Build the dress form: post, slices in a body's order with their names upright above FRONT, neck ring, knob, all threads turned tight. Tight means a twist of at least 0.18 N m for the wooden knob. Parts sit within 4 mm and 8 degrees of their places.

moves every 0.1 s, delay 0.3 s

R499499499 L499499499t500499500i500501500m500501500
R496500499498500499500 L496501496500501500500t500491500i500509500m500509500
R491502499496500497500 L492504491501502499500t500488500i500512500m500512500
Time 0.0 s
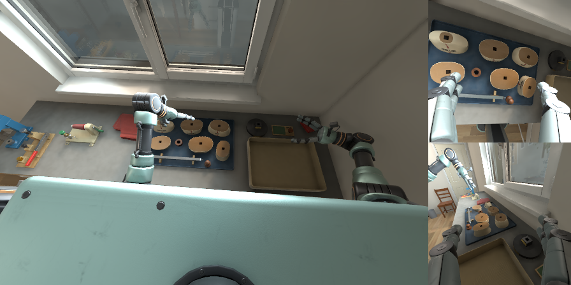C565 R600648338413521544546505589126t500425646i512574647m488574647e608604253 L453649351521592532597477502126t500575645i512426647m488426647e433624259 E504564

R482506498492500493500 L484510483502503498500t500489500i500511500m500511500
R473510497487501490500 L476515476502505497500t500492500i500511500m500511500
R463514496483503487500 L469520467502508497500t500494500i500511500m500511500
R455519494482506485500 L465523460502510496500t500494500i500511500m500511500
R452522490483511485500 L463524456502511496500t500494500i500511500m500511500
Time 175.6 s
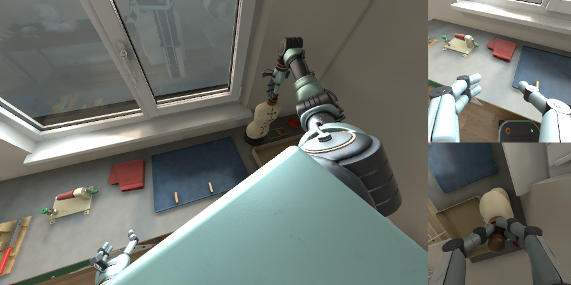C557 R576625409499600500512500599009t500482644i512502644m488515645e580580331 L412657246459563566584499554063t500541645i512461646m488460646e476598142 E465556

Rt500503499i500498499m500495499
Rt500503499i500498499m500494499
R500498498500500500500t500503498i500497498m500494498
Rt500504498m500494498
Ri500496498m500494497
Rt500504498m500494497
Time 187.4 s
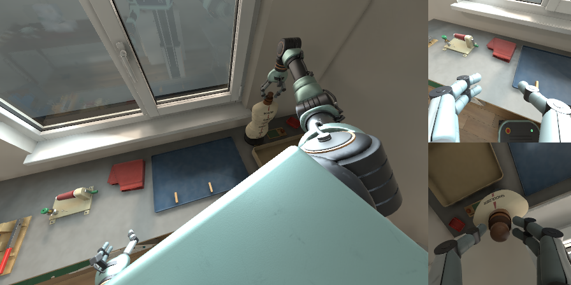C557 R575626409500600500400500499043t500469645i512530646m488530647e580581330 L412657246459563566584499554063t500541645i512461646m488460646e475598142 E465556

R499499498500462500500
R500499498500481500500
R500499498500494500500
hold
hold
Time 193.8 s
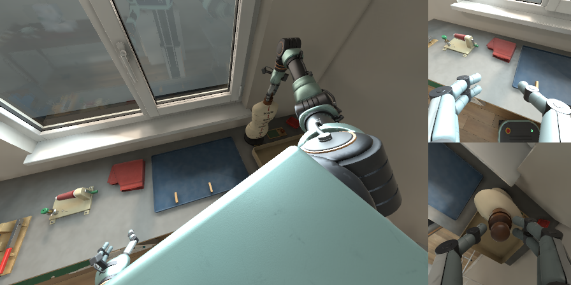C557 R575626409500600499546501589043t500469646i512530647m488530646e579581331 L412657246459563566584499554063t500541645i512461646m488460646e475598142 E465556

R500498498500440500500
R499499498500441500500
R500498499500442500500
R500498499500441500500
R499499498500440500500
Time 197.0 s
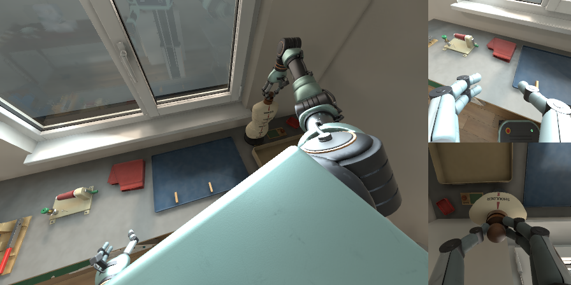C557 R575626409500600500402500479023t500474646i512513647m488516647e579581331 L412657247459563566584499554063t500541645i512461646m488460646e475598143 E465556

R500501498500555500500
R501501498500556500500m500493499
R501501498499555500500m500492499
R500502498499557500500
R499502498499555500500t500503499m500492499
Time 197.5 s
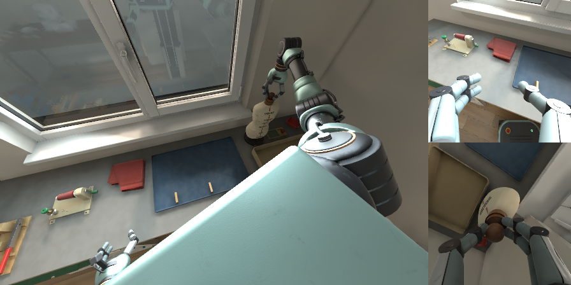C557 R575626409500600500430500572023t500472646i512512646m488514648e580581331 L412657246459563566584499554063t500541645i512461646m488460646e476598142 E465556

R499502498499556500500t500509497i500496499m500492497
R499502497499556500500t500522493i500488495m500484493
R499502497499555500500t500532486i500480490m500476487
R499502498499555500500t500534485i500478489m500474486
R498502498499555501500
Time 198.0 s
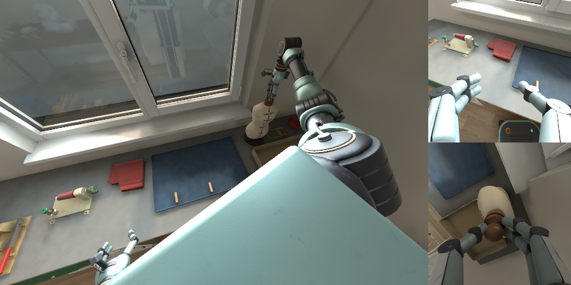C557 R576625409500600500524500597023t500471647i512511646m488512648e580581331 L412657246459563566584499554063t500541645i512461646m488460646e476598143 E465556

R497502497499557502500m500473486
R498502497499556502500
R497502498499556502500
R497502499499555502500
R497502499500556502500
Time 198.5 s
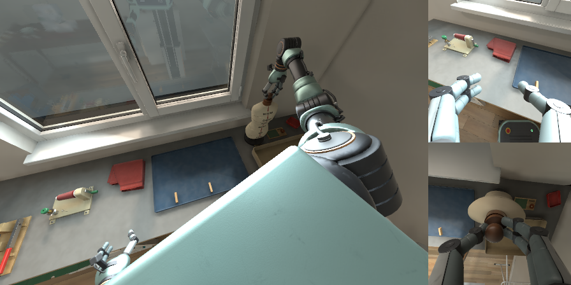C557 R576626409501600501595498532021t500474646i512511646m488512648e580581330 L412657246459563566584499554063t500541645i512461646m488460646e475598142 E465556

R497502499501556503500
R497501500501557503500
R497502501501553502500
R497501502501532502500
R498501502502513502500
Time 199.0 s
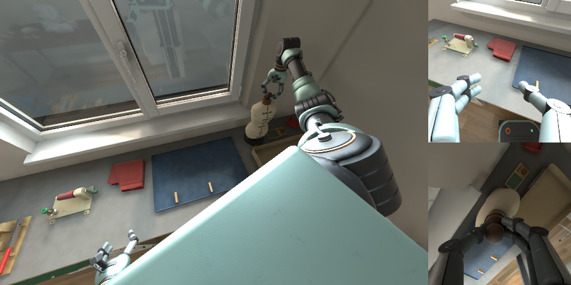C557 R576626409502600500578498437021t500474646i512511646m488512648e579581331 L412657247459563566584499554063t500541645i512461646m488460646e475598143 E465556

Rt500531486i500477488
R498501501
hold
hold
Rt500524491i500482492m500479490
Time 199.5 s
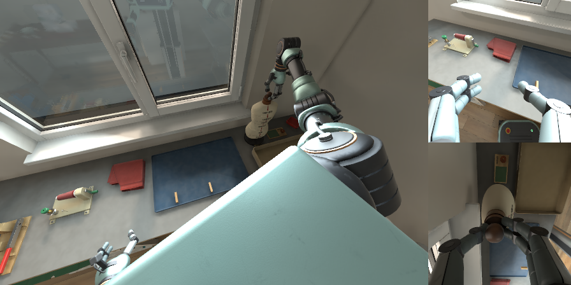C557 R575626409501600498537498407020t500474646i512511646m488512648e578581332 L412657247459563566584499554063t500541645i512461646m488460646e475598143 E465556

Rt500509498i500494498m500493498
Rt500499500i500501500m500501500
R499502501502497501500t500498500i500502500m500502500
R499502501502478501500t500497500i500503500m500503500
R500501501501457501500t500496500i500505500m500505500
R500501500501446500500t500491499i500516500m500520499
R499501499501444500500t500494500i500517500m500522499
R499500499500443500500t500499500i500516500m500514499
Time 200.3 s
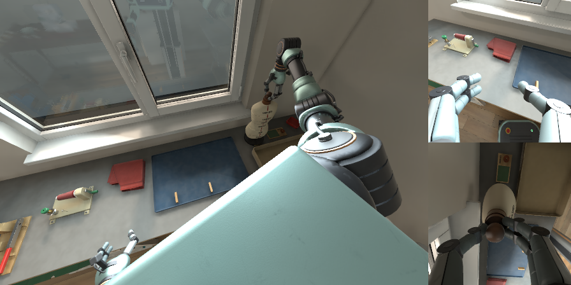C557 R575626409500600500549500413025t500471646i512513646m488513647e579581331 L412657247459563566584499554063t500541645i512461646m488460646e475598143 E465556

R500499499500444500500t500504500i500509500m500503500
R500498499500445500500t500505500i500501500m500498500
R500498498500445500500i500497500m500497500
R499498498500445500500i500496500
R500498498500445500500
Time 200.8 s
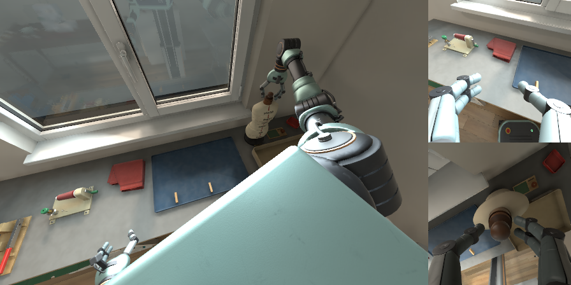C557 R575627409500600500600500494049t500466646i512533646m488532646e579581330 L412657246459563566584499554063t500541645i512461646m488460646e475598142 E465556

R500498498500446500500
R500499499500445500500
R500499499500444500500
R499499498500444500500
R499498498500444500500
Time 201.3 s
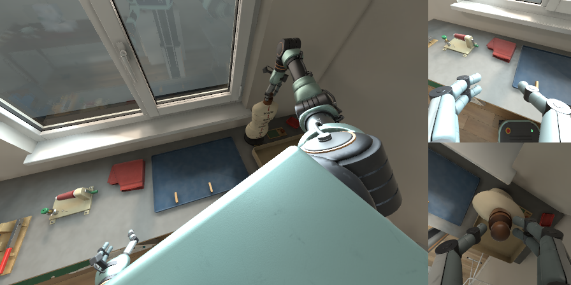C557 R575626409500600500559500581043t500469646i512530646m488530646e579581331 L412657246459563566584499554063t500541645i512461646m488460646e475598142 E465556

R500498498500445500500
R500498498500445500500
R500499499500445500500
R499499499500444500500
R499498498500445500500
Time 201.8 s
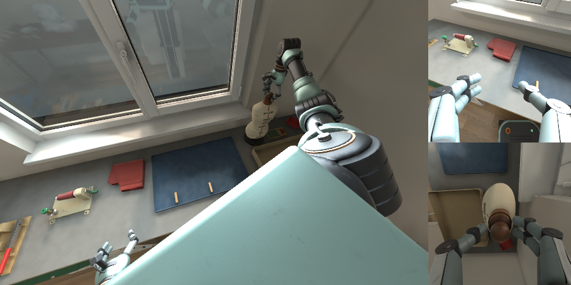C557 R575626409500600500461500592043t500469646i512530646m488530646e579581330 L412657246459563566584499554063t500541645i512461646m488460646e475598142 E465556

R499498498500445500500
R500498498500444500500
R500499498500445500500
R500499499500446500500
R499499499500445500500
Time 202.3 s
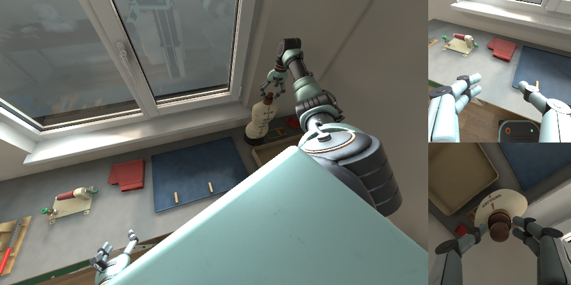C557 R575626409500600500401500516043t500469646i512530646m488530646e580581330 L412657246459563566584499554063t500541645i512461646m488460646e475598142 E465556

R499498498500444500500
R499498498500444500500
R500498498500448500500
R500499498500464500500
R500499499501483500500
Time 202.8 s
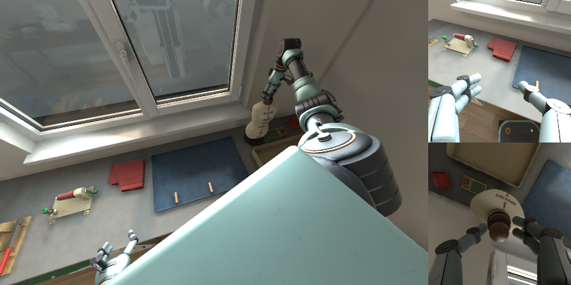C557 R575626409500600500434500425043t500469646i512530646m488530646e579581330 L412657246459563566584499554063t500541645i512461646m488460646e475598142 E465556

R500499499501494500500
hold
hold
Rt500505500i500496500m500496500
Ri500495500m500495500
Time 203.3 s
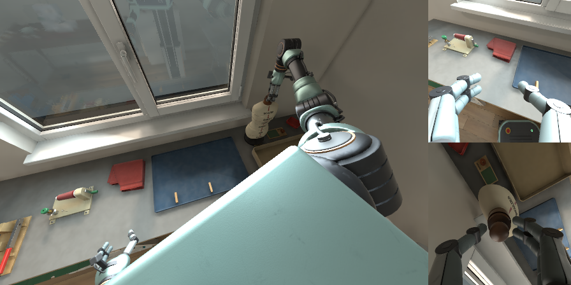C557 R575627409500600500483500401043t500469646i512530646m488530646e580581330 L412657246459563566584499554063t500541645i512461646m488460646e475598142 E465556

Rt500505500i500495500m500495500
Rt500505500i500495500m500495500
Rt500500499i500495500m500495500
Rt500499500i500495500m500495500
Ri500495500m500495500
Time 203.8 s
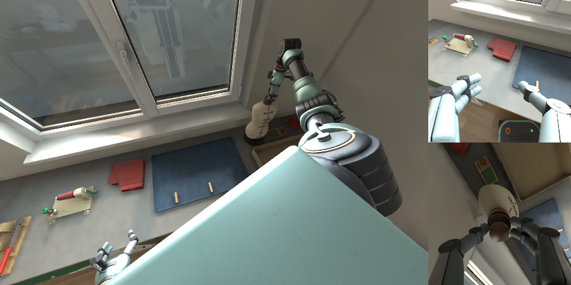C557 R575627409500600500483500401034t500474646i512525646m488525646e580581330 L412657246459563566584499554063t500541645i512461646m488460646e475598142 E465556

Ri500499500m500501500
Rt500507498i500497499m500498499
R500499499500503500500t500507498m500497499
R499500499500521500500t500507498i500496499m500496499
R499501499500541500500t500505499i500495499m500495499
R499502498500551500500t500505499i500495499m500495499
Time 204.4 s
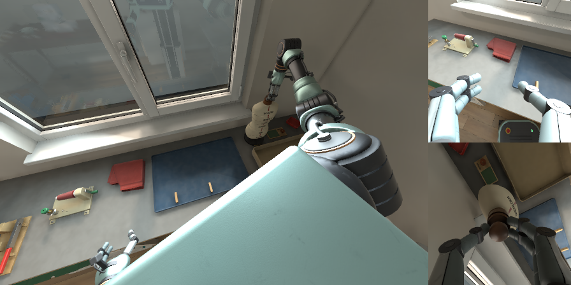C557 R575626409500600500483500402027t500476645i512520646m488520646e580581330 L412657246459563566584499554063t500541645i512461646m488460646e475598142 E465556

R499503499500553500500t500506499i500495499m500494499
R499503499500553500500t500507498i500494498m500494498
R500503499500554500500t500508497i500494498m500493498
R500503499500554500500t500509497i500493498m500493498
R500503499500553500500t500510497i500492498m500492498
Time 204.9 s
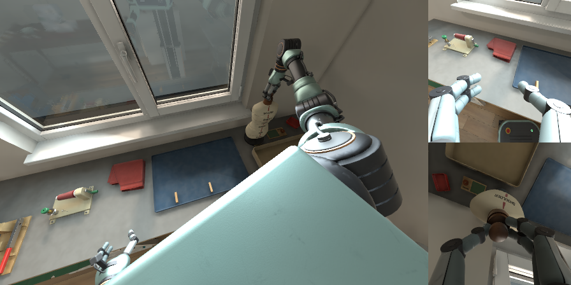C557 R575626409500600500419500442022t500479645i512518646m488519646e580581331 L412657247459563566584499554063t500541645i512461646m488460646e476598143 E465556

R500503499500553500500
R500503499499553499500t500512496i500491497m500491497
R500503499499554499500
R500503499499554500500t500513496i500489497m500489497
R501503498500553500500t500514495
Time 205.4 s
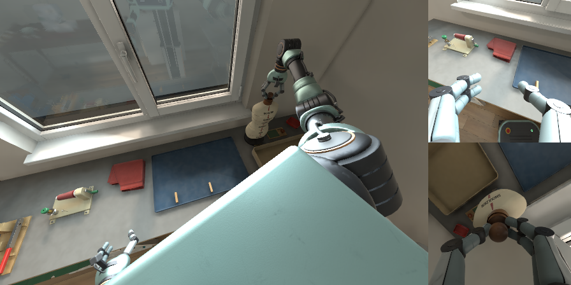C557 R575627409500600501406499533021t500479644i512518646m488518646e580581331 L412657247459563566584499554063t500541645i512461646m488460646e476598143 E465556

R500503498500549499500
R500504498499531499500t500516494i500487495m500487496
R500504498499513500500
Rt500517493i500486495m500486495
hold
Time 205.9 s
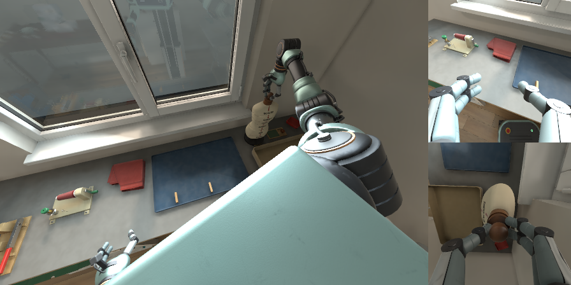C557 R575626410500600501469499595021t500480644i512518646m488518646e580581331 L412657247459563566584499554063t500541645i512461646m488460646e475598143 E465556

Rt500519492i500485494m500484494
R500503498498504500500
R500503498498524500500t500520491i500483494m500483494
R499504498499546500500
R500504498499558500500t500522490i500482493m500482493
R500504497499556500500
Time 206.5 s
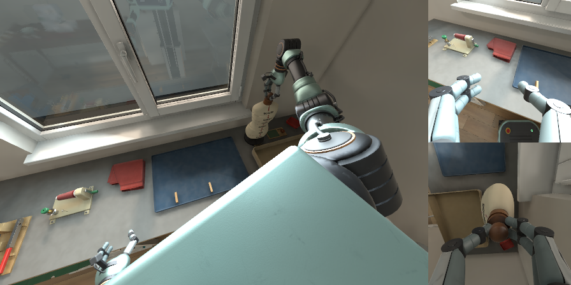C557 R575627410500600501476499597021t500480644i512518646m488518646e579581331 L412657247459563566584499554063t500541645i512461646m488460646e475598143 E465556

R499504497498536500500t500523490i500481493m500481493
Rt500524489i500480492m500480492
hold
Rt500526488i500479492m500479492
R499504498499503501500
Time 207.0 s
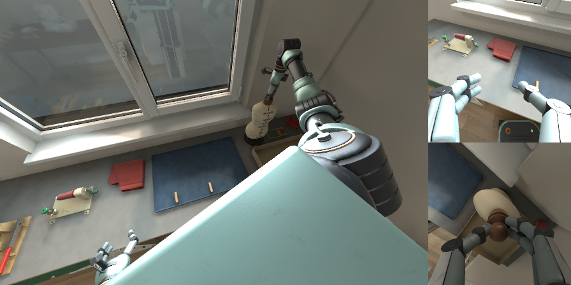C557 R575627410501600501555499583021t500480644i512518646m488518646e579581331 L412657247459563566584499554063t500541645i512461646m488460646e475598143 E465556

R500504498499518501500t500527487i500478491m500477491
R500504498499532501500
R499504498498533501500
R499504498498526501500
R499504498499516501500
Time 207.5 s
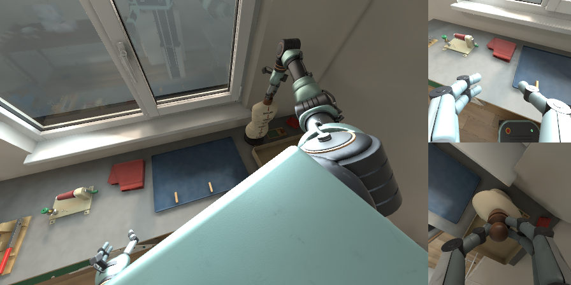C557 R575627410501600501565499576021t500480644i512518646m488518646e579581331 L412657247459563566584499554063t500541645i512461646m488460646e475598143 E465556

R499504498499509501500
hold
R498504498
R498504498499501501500
hold
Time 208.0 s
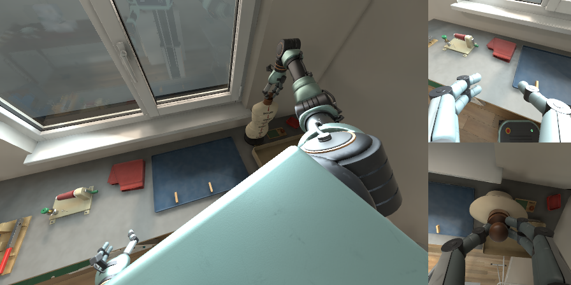C557 R576627410501600501589499545021t500480644i512518646m488518646e579581331 L412657247459563566584499554063t500541645i512461646m488460646e475598143 E465556

hold
R499504498499514501500
R499504498499526501500
R499504498499526501500
R499504498499520502500
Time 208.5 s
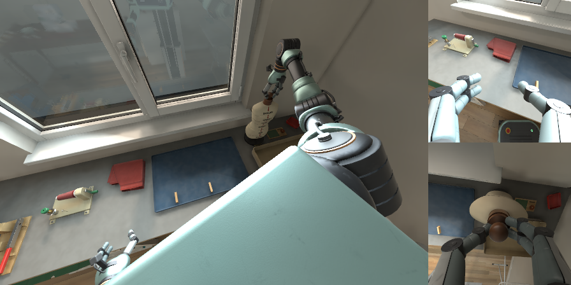C557 R575627410501600501590499544021t500480644i512518646m488518646e579581331 L412657247459563566584499554063t500541645i512461646m488460646e475598143 E465556

R499504498499513502500
R499504499499507501500
hold
hold
hold
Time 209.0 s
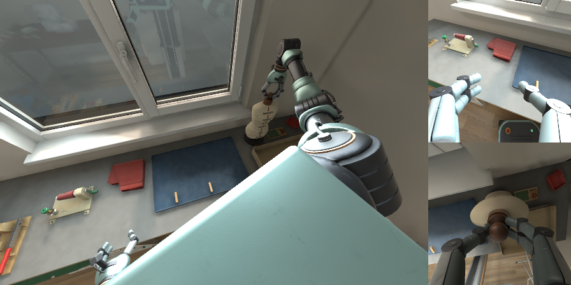C557 R576627409501600501600499509021t500480644i512518646m488518646e579581331 L412657247459563566584499554063t500541645i512461646m488460646e475598143 E465556

R498504498499508502500
R498504498499515502500
R498504499500515501500
R498504499500511501500
R498504498499507501500
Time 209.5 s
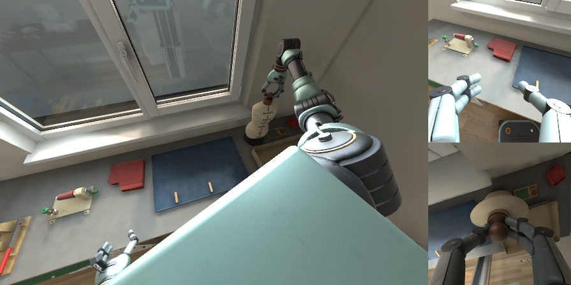C557 R576627410501600500600499500021t500480644i512518646m488518646e579581331 L412657247459563566584499554063t500541645i512461646m488460646e475598143 E465556

R499504498499505502500
hold
hold
R498504499
hold
